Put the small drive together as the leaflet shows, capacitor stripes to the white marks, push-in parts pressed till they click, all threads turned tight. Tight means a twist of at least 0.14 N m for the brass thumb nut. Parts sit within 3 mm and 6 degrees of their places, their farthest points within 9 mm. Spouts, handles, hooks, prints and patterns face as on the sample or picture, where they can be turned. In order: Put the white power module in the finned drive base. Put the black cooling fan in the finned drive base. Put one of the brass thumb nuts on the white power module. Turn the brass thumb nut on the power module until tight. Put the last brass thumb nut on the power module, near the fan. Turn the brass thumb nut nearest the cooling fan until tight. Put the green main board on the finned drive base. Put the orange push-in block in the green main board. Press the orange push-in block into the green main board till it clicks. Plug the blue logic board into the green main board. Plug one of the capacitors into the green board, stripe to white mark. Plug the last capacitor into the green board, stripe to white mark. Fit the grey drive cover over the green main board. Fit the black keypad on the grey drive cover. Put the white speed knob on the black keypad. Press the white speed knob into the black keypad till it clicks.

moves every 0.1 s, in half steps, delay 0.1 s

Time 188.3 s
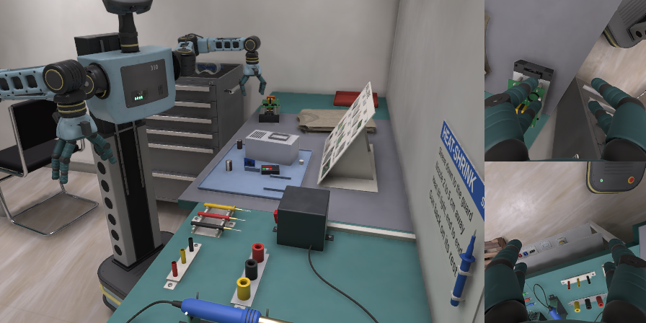C525 R400596455500600500561500580112t519434631i519566631m481566631r481434631e330552483 L509610681500600502403500477063t518539632i519459632m481460631r481539631e437557701

L492506347496472503500t500488500i500511500m500512500r500488500e567502499
L494506347496472501500t500487499i500512499m500512499r500488499e582508494
L494506347498472500500t500487499i500513499m500513499r500487499e596510490
L494508347498472500500t500494500i500513500m500512500r500489500e608514481
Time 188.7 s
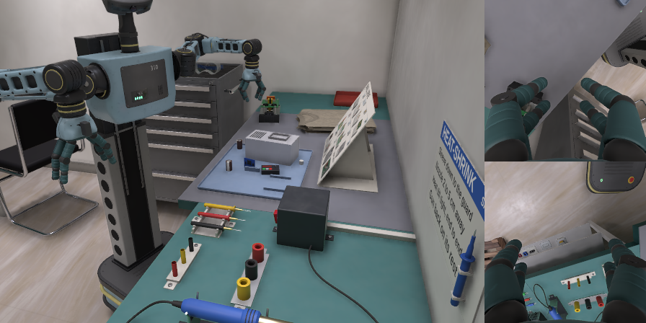C525 R400596455500600500561500580112t519434631i519566631m481566631r481434631e330552483 L508610660499600502406499465040t518526632i519470632m481472631r481528631e445557701

L492508347498472500500t500495500i500505500m500505500r500495500
L492510347498472500500t500497500i500505500m500504500r500496500
L492510347498472500500t500496499i500505499m500504499r500496499
L490512347498472500500t500491497i500514495m500513495r500487495
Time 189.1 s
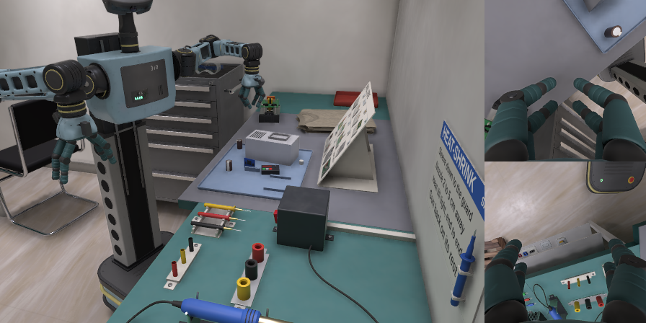C525 R400596455500600500561500580112t519434631i519566631m481566631r481434631e330552483 L507612633498600502414500449020t518517631i519481631m481482631r481518631e468560695

L492514347498472500500t500497499i500504499m500504499r500496499
L492516347498472500500t500502501i500498501m500498501r500502501
L492516347498472500500
L492518347498472500500
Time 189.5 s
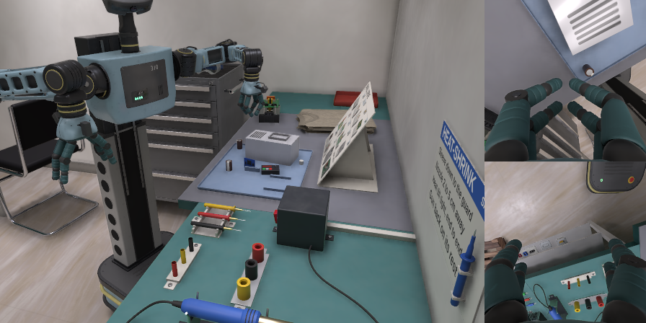C525 R400596455500600500561500580112t519434631i519566631m481566631r481434631e329552483 L506614612498600502421499438010t518513630i519487630m481488629r481512629e484564684

L490520346498472500500e593534366
L490524347498472498500
L490526347498472498500
L492532349498472498500
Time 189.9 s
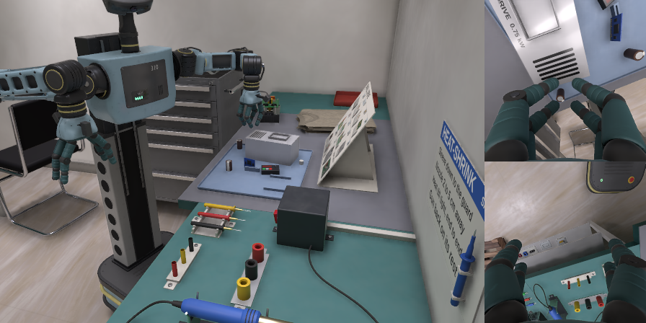C525 R400596455500600500561500580112t519434631i519566631m481566631r481434631e329552483 L504617585497600501433499426016t518516631i519484631m481484631r481516631e502571658

L491538355498472498500
L492546373498476498500
L493554398498480498500
L495558434
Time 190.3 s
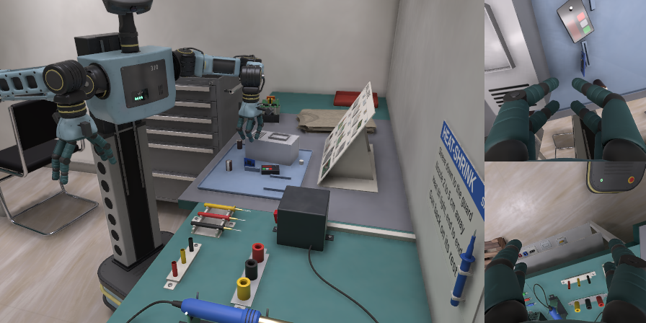C525 R400596454500600500561500580112t519434631i519566631m481566631r481434631e329552483 L503624563497600501444499417016t518516631i519484631m481484631r481516631e506576638

L498558464
L498542488
L500524498
hold
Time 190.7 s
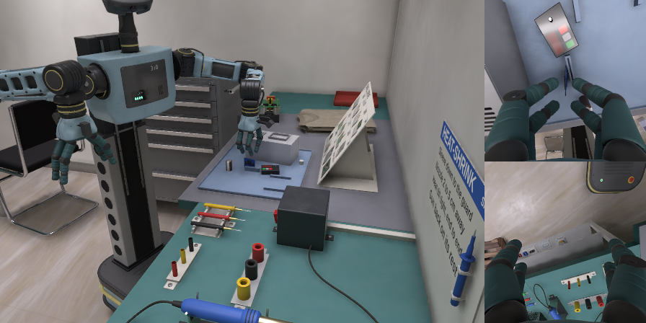C525 R400596454500600500561500580112t519434631i519566631m481566631r481434631e329552483 L503632557497600501447499415016t518516631i519484631m481484631r481516631e505579633

hold
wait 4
L501498504
hold
hold
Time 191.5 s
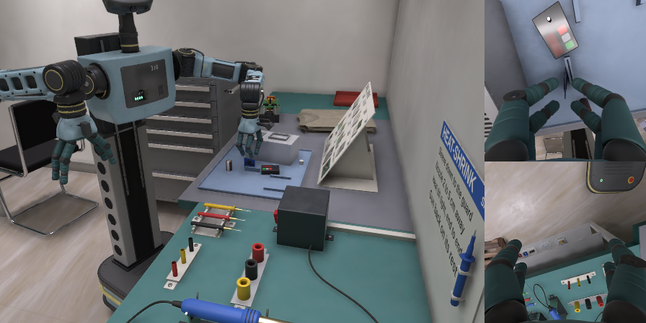C525 R400596454500600500561500580112t519434631i519566631m481566631r481434631e329552483 L503632557497600500447499415016t518516631i519484631m481484631r481516631e505579634

hold
L498514502498500498500
L496528501
L496538501497500496500e498508500
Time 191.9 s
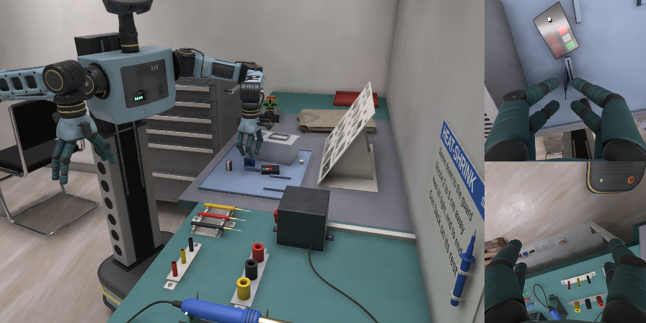C525 R400596454500600500561500580112t519434631i519566631m481566631r481434631e329552483 L503634557498600500447499415016t518516631i519484631m481484631r481516631e505580634

L498538502
L498530502
L498520502500500500500
hold
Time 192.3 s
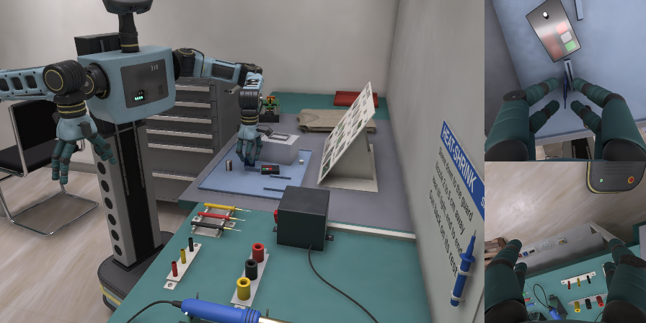C525 R400596454500600500561500580112t519434631i519566631m481566631r481434631e329552483 L503639557499600499447499415016t518516631i519484631m481484631r481516631e505581634

L500504502
hold
Lt500495500i500505500m500504500r500496500
hold
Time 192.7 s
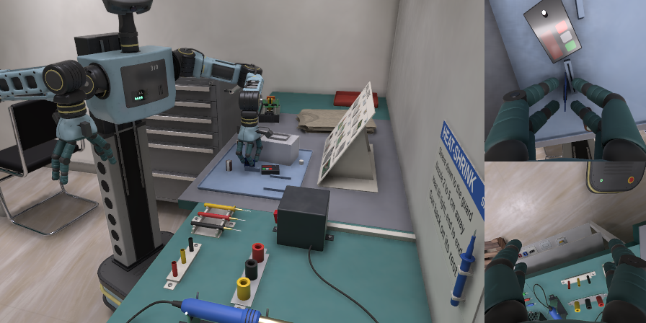C525 R400596454500600500561500580112t519434631i519566631m481566631r481434631e329552483 L503640557499600499447499415015t518515631i519484631m481485631r481515631e505581634

Lt500495500i500505500m500504500r500496500
Lt500495500i500505500m500504500r500496500
Lt500495500i500505500m500504500r500496500
Lt500495500i500505500m500504500r500496500
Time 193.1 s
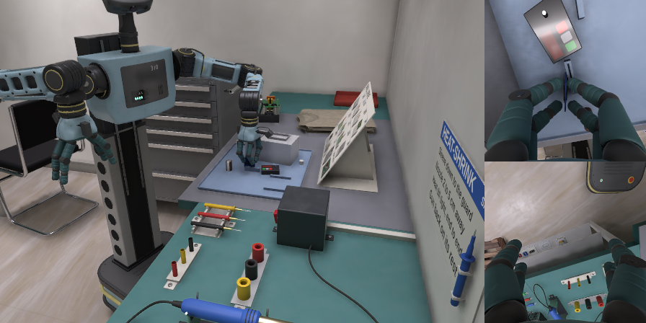C525 R400596454500600500561500580112t519434631i519566631m481566631r481434631e329552483 L503640557499600499447499415002t518509631i519491631m481490631r481510631e505581634

Lt500496500i500505500m500504500r500496500
Lt500500499i500500499m500504500r500496500
Lt500498499i500502499m500501500r500499500
Lt500487493i500519490m500517491r500483491
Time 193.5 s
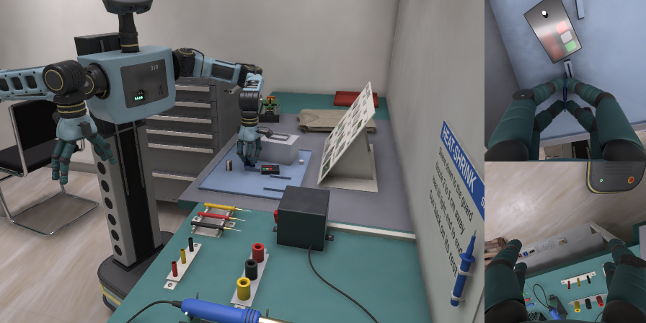C525 R400596455500600500561500580112t519434631i519566631m481566631r481434631e329552483 L503640557499600499447499415000t518507631i519491631m481492631r481508631e505581634

Lt500476486i500534477m500532478r500468478
Lt500470479i500542464m500540466r500460466
Lr500462467
L498486502t500472480
L499464504m500538467
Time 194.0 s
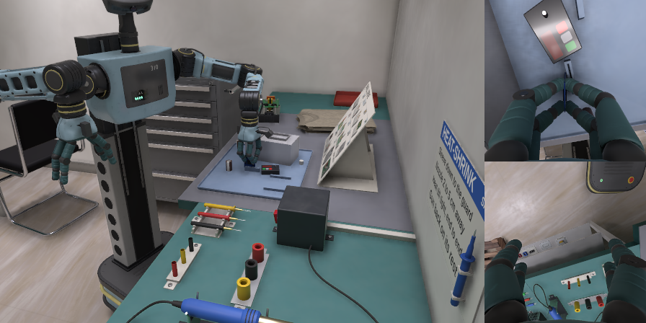C525 R400596454500600500561500580112t519434631i519566631m481566631r481434631e329552483 L503640557499600499447499415000t518505630i519494631m481494630r481505630e505581634

L503434516
L506406534500498500500
L510390559500496500500
L515388587500494500500
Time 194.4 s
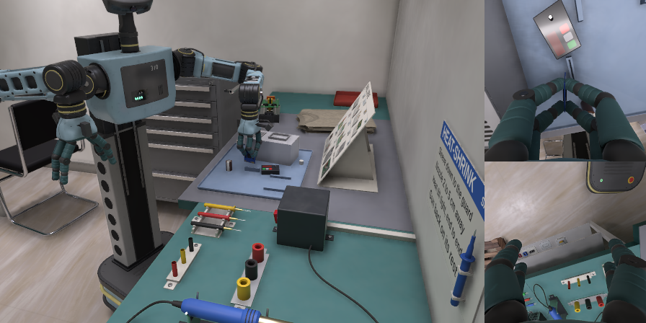C525 R400596454500600500561500580112t519434631i519566631m481566631r481434631e329552483 L503632558499600499448499415000t518505630i519494631m481494630r481505630e506578636

L519400608502492500500
L520416626502492500500
L521430636502490502500
L523442644502490502500
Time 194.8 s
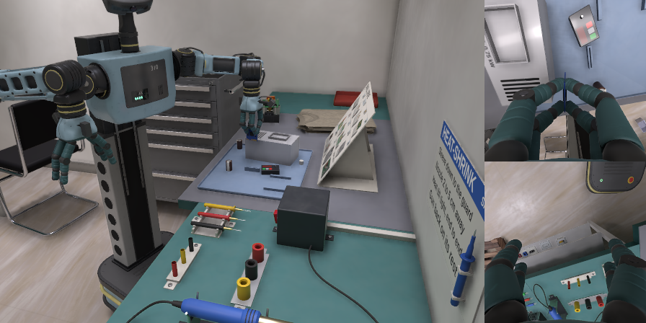C525 R400596455500600500561500580112t519434631i519566631m481566631r481434631e329552483 L506614575500600498451499413000t518505630i519494631m481494630r481505630e503571655

L523452648502490502500
L524460650502490502500
L524466652502488502500
L524472652502488502500
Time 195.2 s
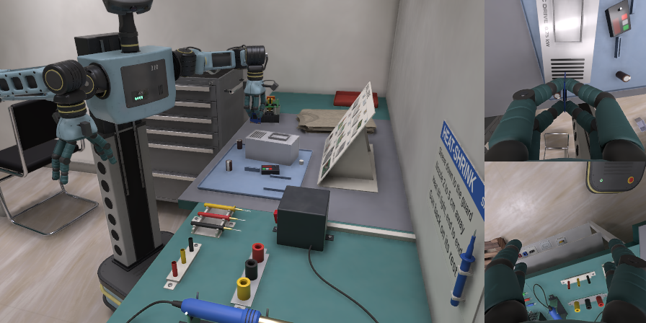C525 R400596455500600500561500580112t519434631i519566631m481566631r481434631e329552483 L510606598499600498456498410000t518505630i519494631m481494630r481505630e493566675

L524478654502488500500
L526482654502488500500t500473481m500538466e399478586
L527486656502488500500
L524488654502488500500
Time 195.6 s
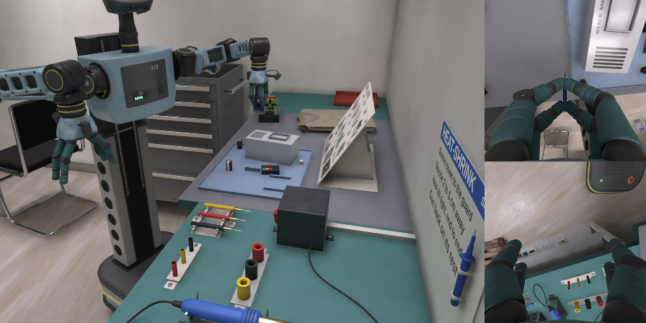C525 R400596455500600500561500580112t519434631i519566631m481566631r481434631e329552483 L515603622500600499462499408000t518505630i519494631m481494630r481505630e477561690

L524492654502488500500
L524496654502490500500
L525498656502490500500
L525502656502488500500e435496521
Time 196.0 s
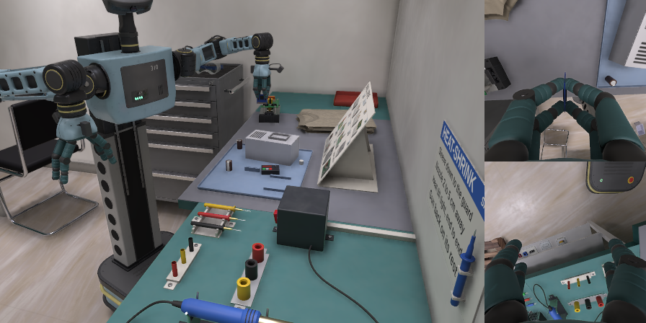C525 R400596455500600500561500580112t519434631i519566631m481566631r481434631e329552483 L519602642500600499467499406000t518505630i519494631m481494630r481505630e465560696

L525504656502488500500
L525508656502488500500
L525510656502488500500
L525512656502488500500
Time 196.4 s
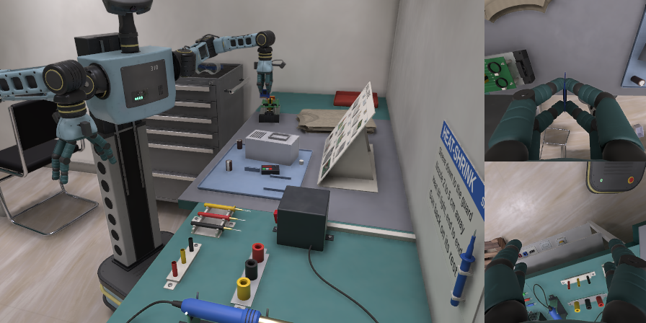C525 R400596455500600500561500580112t519434631i519566631m481566631r481434631e330552483 L524602666500600499473499404000t518505630i519494631m481494630r481505630e455559699

L525516656502488500500
L524520654502490500500e500504500
L524524654504490499500
L524528652504490499500
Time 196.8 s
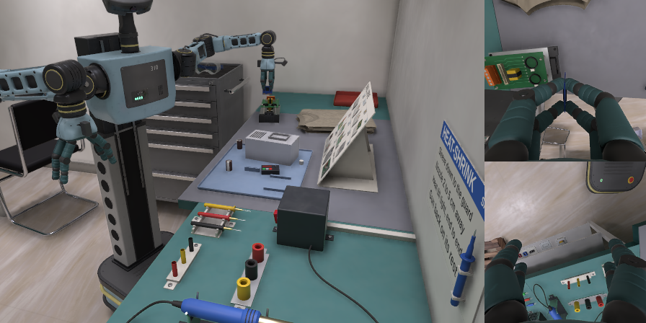C525 R400596455500600500561500580112t519434631i519566631m481566631r481434631e330552483 L528605690499600498479498402000t518505630i519494631m481494630r481505630e453558700

L523538648504488499500
L522546642504488497500
L518554619
L513556585504494497500
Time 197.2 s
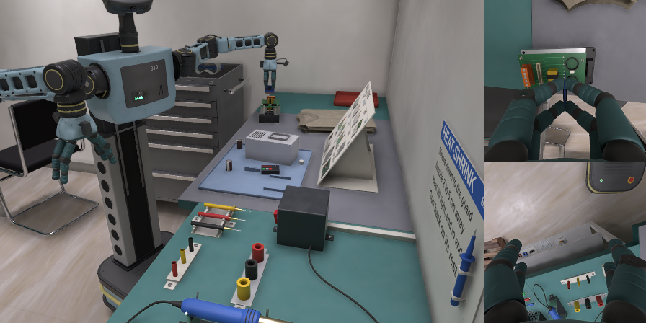C525 R400596455500600500561500580112t519434631i519566631m481566631r481434631e330552483 L533611716499600498485498401000t518505630i519494631m481494630r481505630e460560698

L507546550
L502528524
L500512510
hold
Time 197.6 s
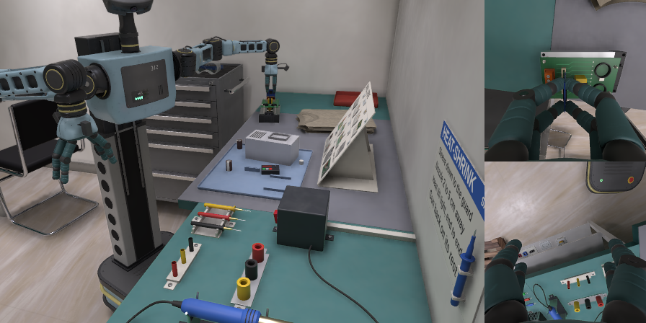C525 R400596455500600500561500580112t519434631i519566631m481566631r481434631e330552483 L534618724500600499487499401000t518505630i519494631m481494630r481505630e463561697

Lt500473482r500462467
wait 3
L498498498
L496498499
hold
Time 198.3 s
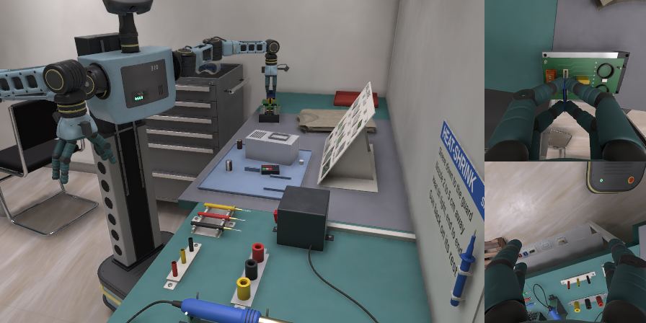C525 R400596455500600500561500580112t519434631i519566631m481566631r481434631e330552483 L534618724500600500487500401000t518505630i519494631m481494630r481505630e463561697

hold
hold
L498504498500500502500
L498510498
L498514498
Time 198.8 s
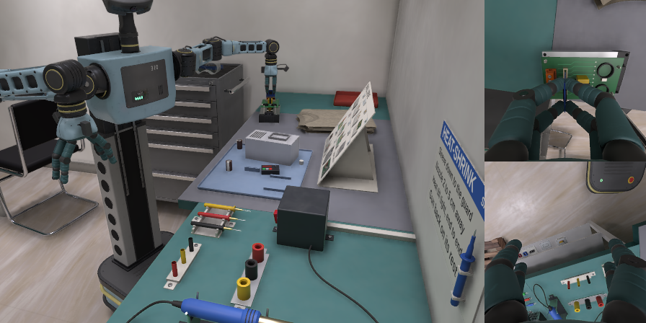C525 R400596455500600500561500580112t519434631i519566631m481566631r481434631e330552483 L534618724500600500487500401000t518505630i519494631m481494630r481505630e463561697

L498516498
L498518498
L498520500
L498522500
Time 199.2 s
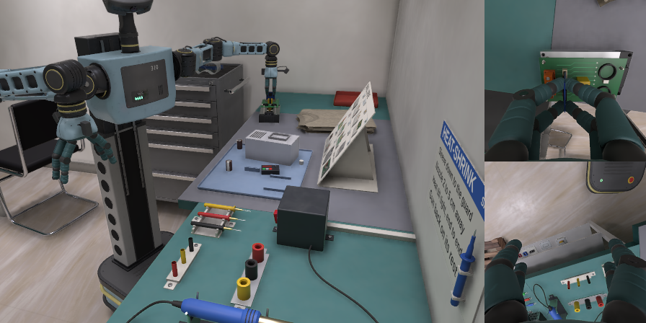C525 R400596455500600500561500580112t519434631i519566631m481566631r481434631e330552483 L534621724499600500487500401000t518505630i519494631m481494630r481505630e463562697

L500522502
L500522502
L501526504
hold
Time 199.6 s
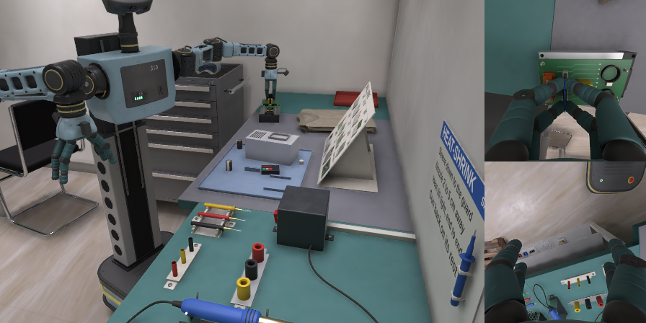C525 R399596454500600500561500580112t519434631i519566631m481566631r481434631e330552483 L534623724500600500487500401000t518505630i519494631m481494630r481505630e464562697

Lt500472480m500538467
hold
hold
L503512504
L503502504
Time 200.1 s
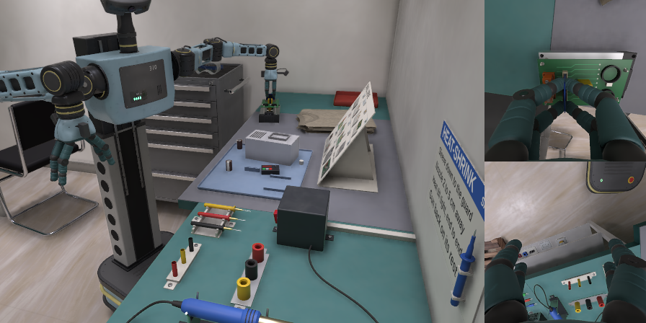C525 R399597454500600500561499580112t519434631i519566631m481566631r481434631e330552483 L534623724500600501487501401000t518504630i519494631m481494630r481505630e464562696

L503500504
Lt500478486i500533476m500531477r500469477
L501500504t500492496i500513494m500512494r500488494
Lt500501500i500499500m500499500r500501500
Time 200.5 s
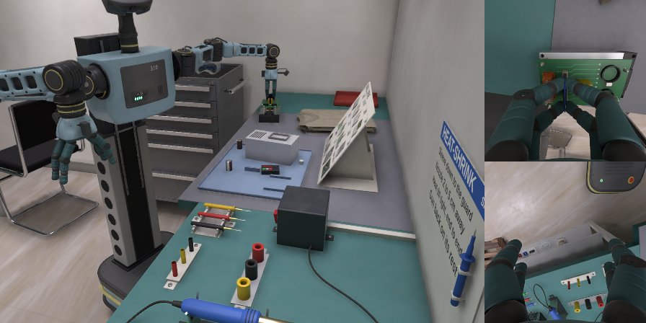C525 R400596455500600500561500580112t519434631i519566631m481566631r481434631e330552483 L534623724499600500487500401000t518505630i519494631m481494630r481505630e464562697

L500500502t500503500i500497500m500497500r500503500
Lt500504500i500495500m500495500r500504500
Lt500507500i500493500m500492500r500507500
Lt500507501m500494501r500507501
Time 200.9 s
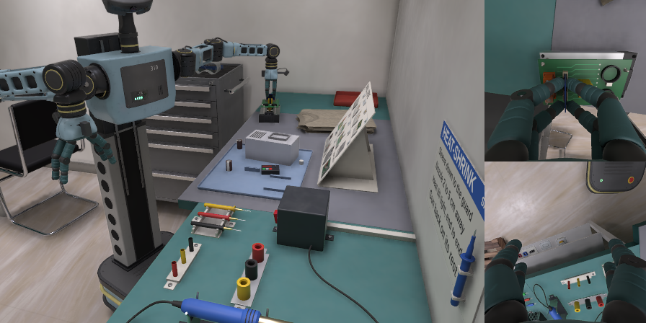C525 R400596455500600500561500580112t519434631i519566631m481566631r481434631e330552483 L534623724499600500487500401002t518509630i519491631m481491630r481509630e464562696

Lr500504501
L498494498
L498478498
L497460496
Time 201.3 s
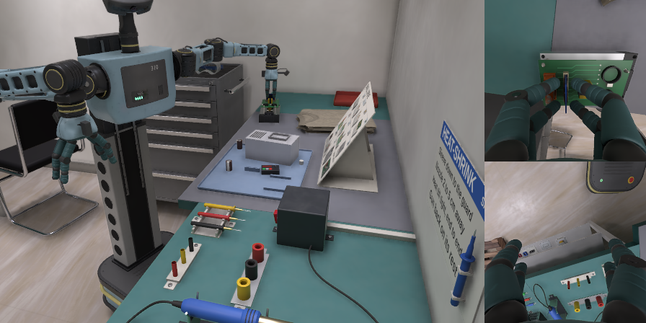C525 R400596455500600500561500580112t519434631i519566631m481566631r481434631e330552483 L535623725499600500487500401014t518515631i519485631m481485631r481515631e464562697

L493450485
L486450466500504500500t500506500i500494500m500494500r500506500
L476460429500508502500t500511500i500488500m500488500r500512500
L464468399501512504500e442494516
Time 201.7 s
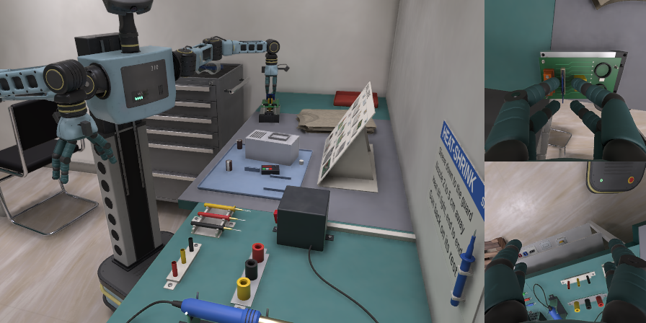C525 R400596455500600500561500580112t519434631i519566631m481566631r481434631e330552483 L534616722500600500486500401020t518518631i519482631m481483631r481517631e460560698

L456478372501514504500i500493500
L454484360499516504500
L450490352499518504500
L450494350499518504500
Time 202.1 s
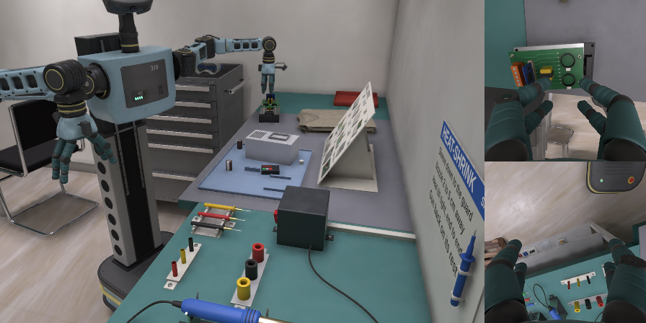C525 R400596455500600500561500580112t519434631i519566631m481566631r481434631e330552483 L527612702498600502479501402036t518526631i519474631m481474631r481526631e451559700

L450498350499518504500
L450500350499516504500e494504501
L452502350497518505500
L452504350497518505500
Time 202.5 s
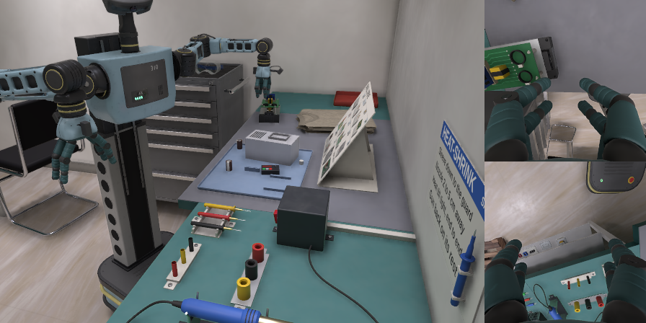C525 R400596455500600500561500580112t519434631i519566631m481566631r481434631e330552483 L521612682497600503471502404037t518526631i519473631m481473631r481527631e449558700

L452506350499518504500
L450508350499518504500
L450508350499516504500e559510488
L450508352499516504500
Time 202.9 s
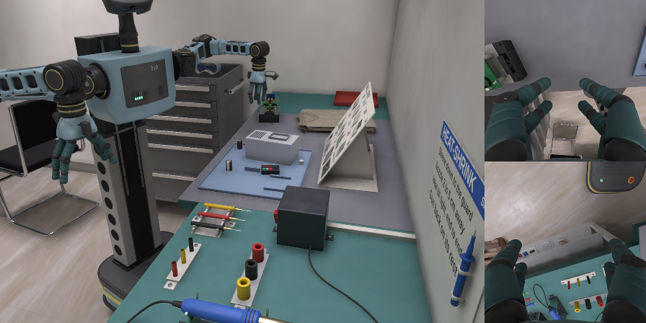C525 R400596455500600500561500580112t519434631i519566631m481566631r481434631e330552483 L513613659495600504461501408037t518526631i519473631m481473631r481527631e453559700

L452510352499516504500
L452510352499518504500
L450512352499518504500
L450512352499518504500
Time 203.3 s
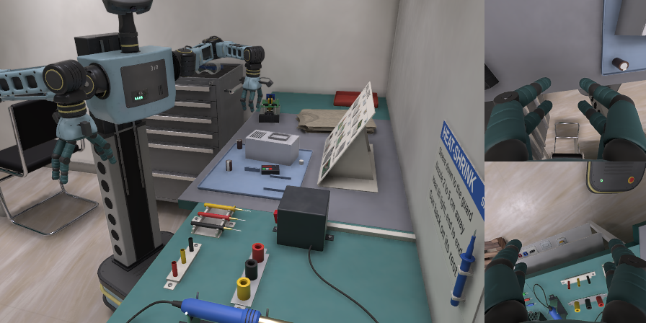C525 R400596455500600500561500580112t519434631i519566631m481566631r481434631e330552483 L505614633494600505452501412037t518526631i519473631m481473631r481527631e470561694

L450516350501518504500
L450516350501518504500
L450518350501518504500
L450520352499518504500e607532366
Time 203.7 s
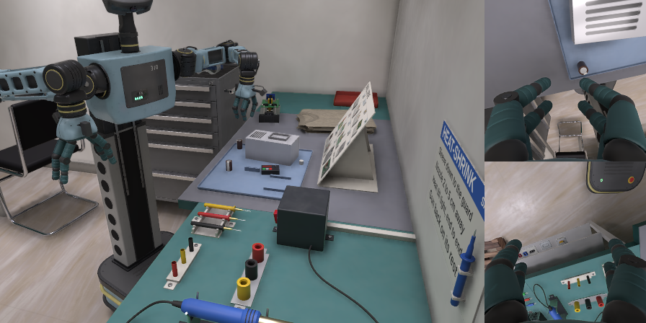C525 R400596455500600500561500580112t519434631i519566631m481566631r481434631e329552483 L497617609492599507444501417037t518526631i519473631m481473631r481527631e490566678

L450522352499516504500
L452524352499516504500
L452528352500516502500
L451532354500518502500
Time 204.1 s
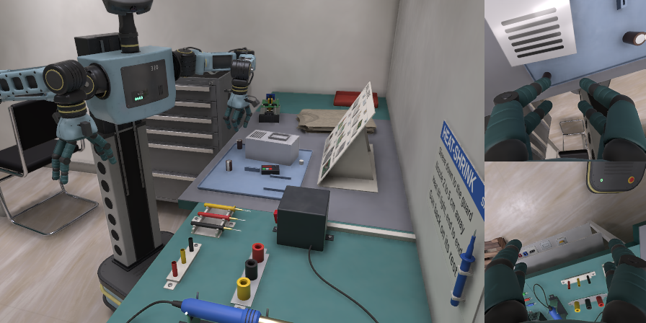C525 R400596455500600500561500580112t519434631i519566631m481566631r481434631e329552483 L491620589491599508437501422037t518526631i519473631m481473631r481527631e501570661

L452542360500516502500
L456550372498516502500
L465554403498512502500
L477554437
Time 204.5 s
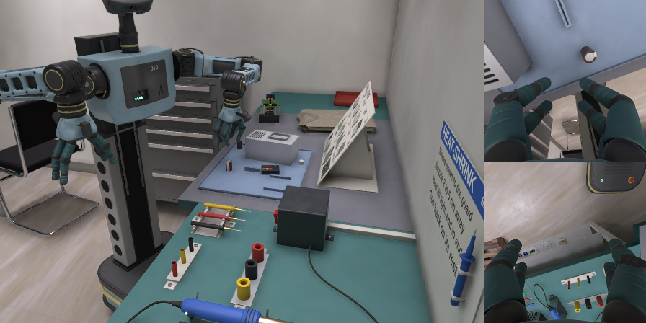C525 R400596454500600500561500580112t519434631i519566631m481566631r481434631e329552483 L483626565490599511430501429037t518526631i519473631m481473631r481527631e506576631

L486540468
hold
hold
hold
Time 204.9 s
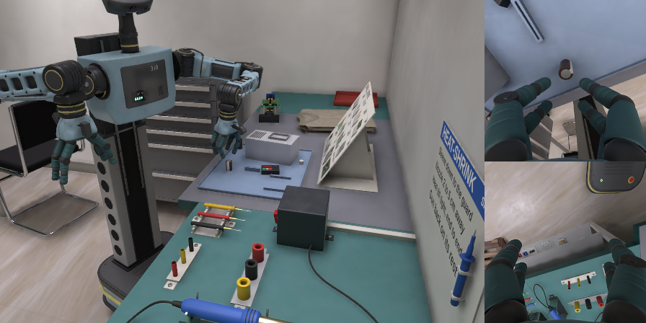C525 R400596454500600500561500580112t519434631i519566631m481566631r481434631e329552483 L481632559490599511428500430037t518526631i519473631m481473631r481527631e505579627

hold
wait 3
L503500506
hold
hold
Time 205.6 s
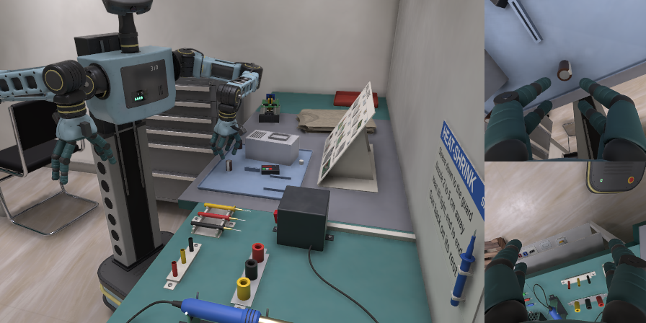C525 R400596454500600500561500580112t519434631i519566631m481566631r481434631e329552483 L481633559490599510428500430037t518526631i519473631m481473631r481527631e505579628

hold
hold
L496514503e500498498
L496528503500498500500
L496536503
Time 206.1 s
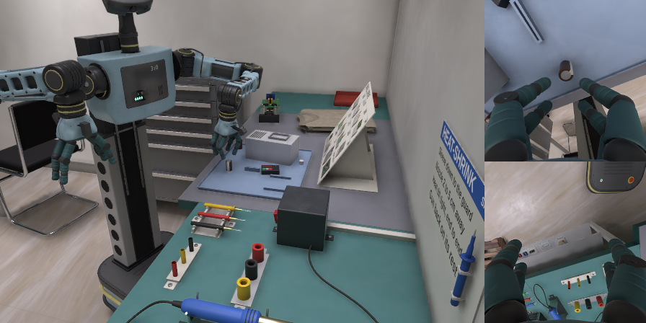C525 R400596454500600500561500580112t519434631i519566631m481566631r481434631e329552483 L481634559490599510428500430037t518526631i519473631m481473631r481527631e505579628

L498536502
L498528502
L498520502
L498512502
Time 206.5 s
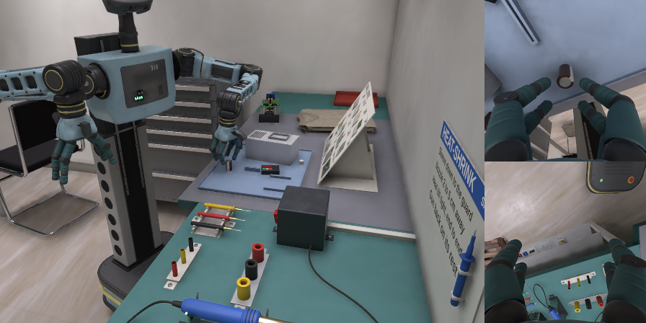C525 R400596454500600500561500580112t519434631i519566631m481566631r481434631e329552483 L480639559490599510429500430037t518526631i519473631m481473631r481527631e505580627

hold
hold
Lt500495500i500505500m500505500r500494500
hold
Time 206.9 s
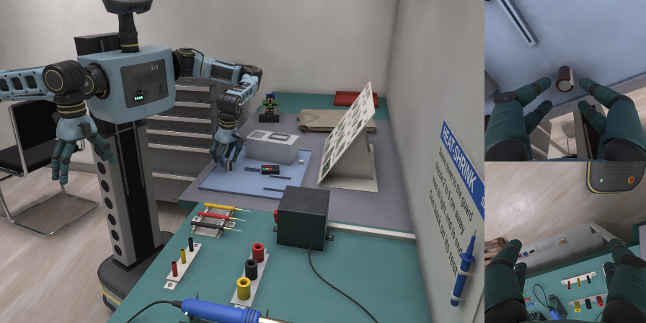C525 R400596454500600500561500580112t519434631i519566631m481566631r481434631e329552483 L480640559490599510429500430036t518526631i519473631m481474631r481527631e505581627

Lt500495500i500505500m500505500r500494500
Lt500495500i500505500m500505500r500494500
Lt500495500i500505500m500505500r500494500
Lt500495500i500505500m500505500r500494500
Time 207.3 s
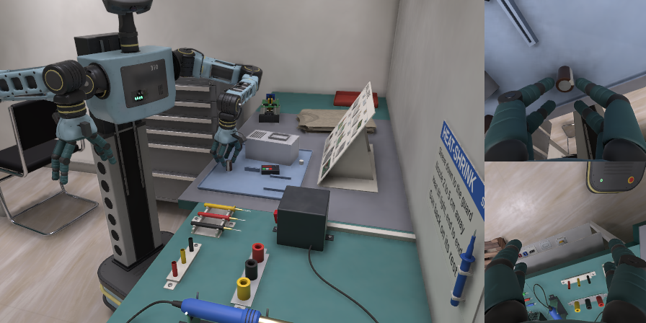C525 R400596454500600500561500580112t519434631i519566631m481566631r481434631e329552483 L480640559490599510429500430023t518519631i519480631m481480631r481519631e505581628

Lt500495500i500505500m500505500r500494500
Lt500500499i500500499m500505500r500494500
Lt500500499i500500499m500505500r500494499
Lm500505500r500494499
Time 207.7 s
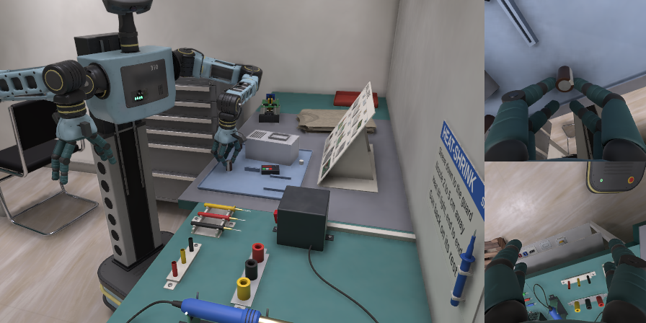C525 R400596454500600500561500580112t519434631i519566631m481566631r481434631e329552483 L480640559490599510429500430020t518517632i519481632m481485631r481513631e505581628

Lm500505500r500495500
Lm500505500r500496500
Lm500505500r500496500
Lm500505500
